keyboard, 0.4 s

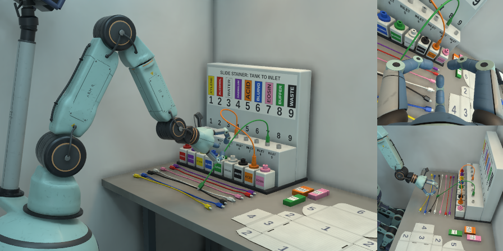R 120 424 1612, 71 40 58, 64 -2 -77, 31, tips 0 -24 133, 20 12 133, -21 12 133. Base. Camera 610, 0 21 98, 100 0 0

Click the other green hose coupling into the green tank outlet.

> a71 f45 w9 k6 e2 j8
